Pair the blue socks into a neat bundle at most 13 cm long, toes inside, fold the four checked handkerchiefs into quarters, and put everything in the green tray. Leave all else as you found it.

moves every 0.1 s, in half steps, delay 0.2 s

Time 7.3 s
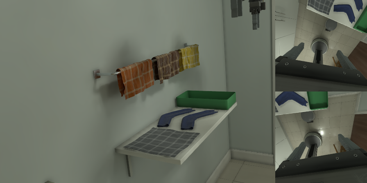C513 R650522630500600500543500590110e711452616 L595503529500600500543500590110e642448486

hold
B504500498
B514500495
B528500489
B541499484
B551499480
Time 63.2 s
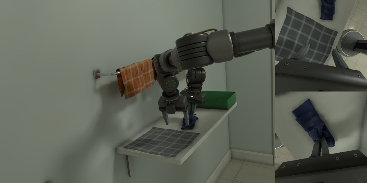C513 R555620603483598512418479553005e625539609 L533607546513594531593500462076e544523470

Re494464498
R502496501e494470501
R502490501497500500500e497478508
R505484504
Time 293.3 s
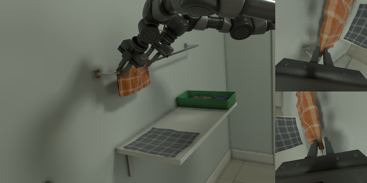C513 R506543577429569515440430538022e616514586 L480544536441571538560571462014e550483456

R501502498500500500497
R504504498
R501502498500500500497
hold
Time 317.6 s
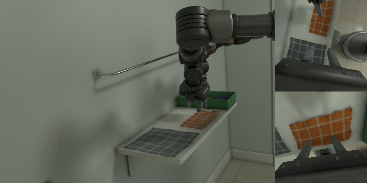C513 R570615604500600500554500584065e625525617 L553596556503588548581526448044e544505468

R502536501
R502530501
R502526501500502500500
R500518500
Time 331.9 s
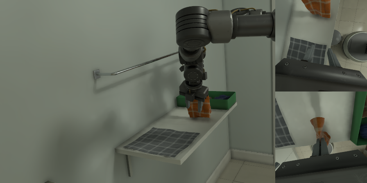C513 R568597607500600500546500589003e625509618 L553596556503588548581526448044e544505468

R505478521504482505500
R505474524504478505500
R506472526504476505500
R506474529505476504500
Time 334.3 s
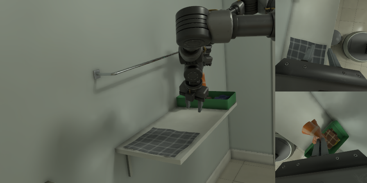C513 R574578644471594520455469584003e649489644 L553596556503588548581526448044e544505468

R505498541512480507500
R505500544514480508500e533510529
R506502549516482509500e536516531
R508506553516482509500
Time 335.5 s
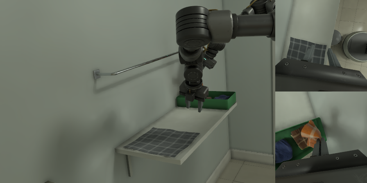C513 R577582674446578531436438546003e669499659 L553596556503588548581526448044e544505468

R481518536507494515500e515544513
R477522535507496515500
R474526533505498514500
R474528528505498514500
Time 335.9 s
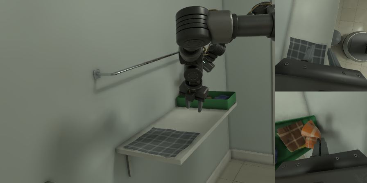C513 R573586681438571533440430538003e672507662 L553596557503588548581526448044e544505468

R474524523503498512500
R481516516503498510500
R486510509
hold
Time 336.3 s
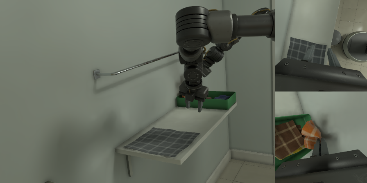C513 R568590686432566533445425536003e670513662 L553596556503588548581526448044e544505468

R497500500502500501500
hold
hold
hold
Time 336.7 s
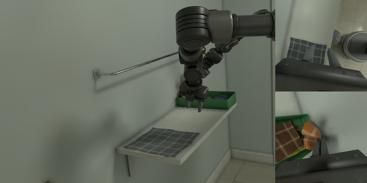C513 R567591687431564534446424535003e669515661 L553596556503588548581526448044e544505468

hold
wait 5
R496502505500498503500
R494506508499496504500
R496512509501496506500
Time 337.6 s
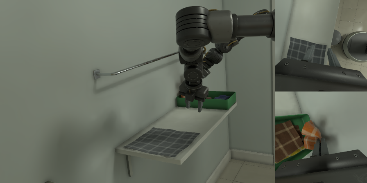C513 R566592687431564534446423535003e670516661 L553596556503588548581526448044e544505468

R498516506501496506500
R501520498
R506520492
R513514485500502500500
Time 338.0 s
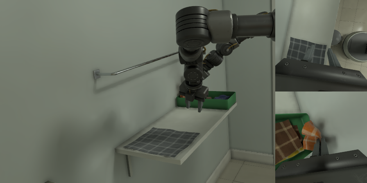C513 R566595688428562532448421533003e670519661 L553596557503588548581526448044e544505468

R519508481501504498500
R523506479503504500500
R525506479503504500500
R526508482501502498500e511490505
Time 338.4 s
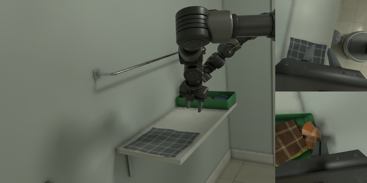C513 R569597685429562533448422533003e672520662 L553596556503588548581526448044e544505468

R524508480500502497500e509488504
R523510482501502496500e508496503
R523514482501502496500
R525516483501502496500
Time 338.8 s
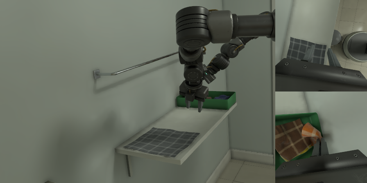C513 R574599681430562535447422534003e675518663 L553595557503588548581526448044e544505468

R523514485498504496500
R522516484498504496500
R522518486499502494500
R522520486499502492500
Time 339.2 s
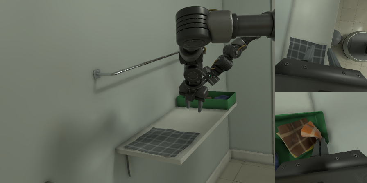C513 R579602677433565537446424535003e677519664 L553596557503588548581526448044e544505468

R519520487499502492500
R519522487498502493500
R518524489498502493500e510520503
R518526489498502493500
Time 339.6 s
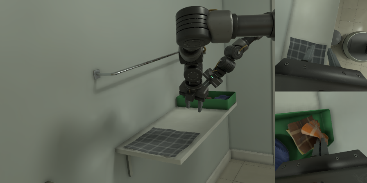C513 R583606675437568537442427537003e677520664 L553596556503588548581526448044e544505468

R517526490498502493500
R514526491498502493500
R513526489499502492500
R510524493498502493500
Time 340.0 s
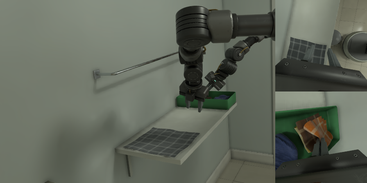C513 R586611673440572536440430539003e678523664 L553596557503588548581526448044e544505468

R509522494496500495500
R507518498496500495500
R504512498
hold
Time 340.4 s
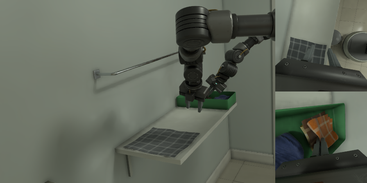C513 R589617671444575535437434541003e676526663 L553596556503588548581526448044e544505468

hold
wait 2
R501500498500500500511
hold
hold
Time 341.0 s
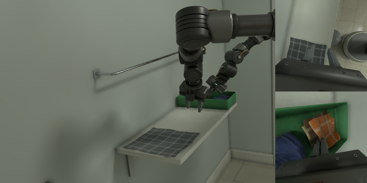C513 R589617671445576535436435541003e676526663 L553596556503588548581526448044e544505468

hold
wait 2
R503498500
R507494498
R510490493
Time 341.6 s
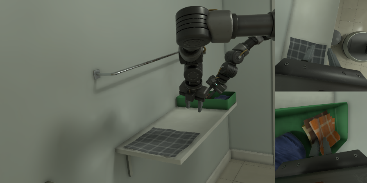C513 R589617671445576535436435541014e676526663 L553596556503588548581526448044e544505468

R515484489
R521480488
R524474488
R522470486
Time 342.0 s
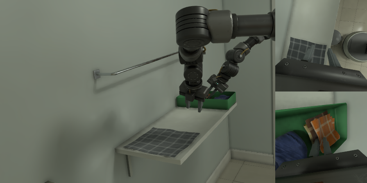C513 R591615669445576535437434541014e679524665 L553596556503588548581526448044e544505468

R521466488498500496500e512470507
R518466489496500492500e504464505
R512464494494500491500
R506462499493500490500
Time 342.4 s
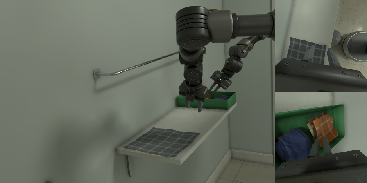C513 R596609667446577534435436541014e682519666 L553596557503588548581526448044e544505468

R502462504494500488500
R499464504494500491500
R498476503496500495500
hold
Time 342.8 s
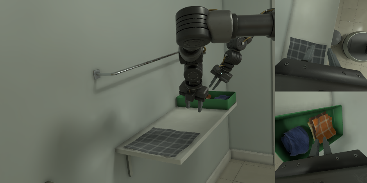C513 R597601667451582531431442544014e682512666 L553596556503588548581526448044e544505468

hold
hold
R492500507500500497497
R482500514499500494500
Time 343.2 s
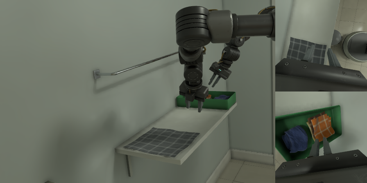C513 R597599667453583530430444545014e681511666 L553596556503588548581526448044e544505468

R472502524498502493500
R466506532498502493489
R462508539497502490500e450498481
R459510542498502489500
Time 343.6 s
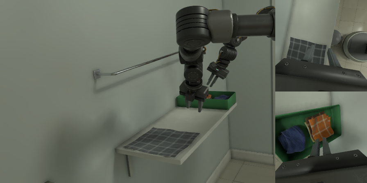C513 R593599671456585529429447546004e676512664 L553596556503588548581526448044e544505468

R457512543498502489500
R457518543497502490500
R457522543499502492500
R459530542499502492500
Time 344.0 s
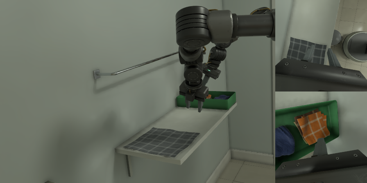C513 R584602679463589528425454548000e664513658 L553596556503588548581526448044e544505468

R466536537500502493500
R474542528500502493500
R484544518
R491542513
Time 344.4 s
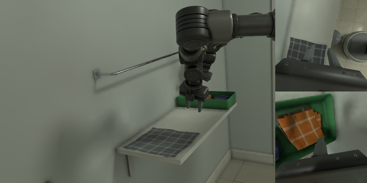C513 R576608687469591527423459549000e651521649 L553596556503588548581526448044e544505468

R497534508
R498524503
R500516503
R500510500
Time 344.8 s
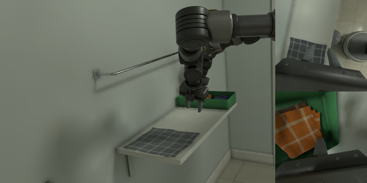C513 R575616690470591527423460550000e646528644 L553596556503588548581526448044e544505468

R500510500
R500512500
R500514500
R500514500
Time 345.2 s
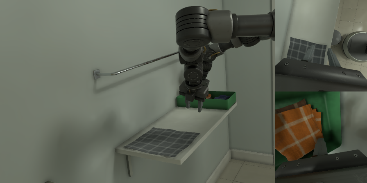C513 R574619690470591527423460549000e646531643 L553596556503588548581526448044e544505468

R500514500
R500514500
R500512500
hold
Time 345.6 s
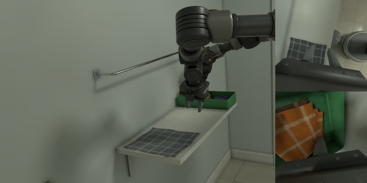C513 R574622690470591528423460549000e645533642 L553596556503588548581526448044e544505468

R500504500
hold
hold
hold
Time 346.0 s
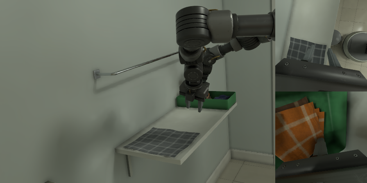C513 R574623690470591528423460549000e644534641 L553595556503588548581526448044e544505468

hold
R501486498 L497498498
R505468496500500500510 L495496496
R509446491499498502506 L492494494
R514434481498498503509e546432549 L491494491
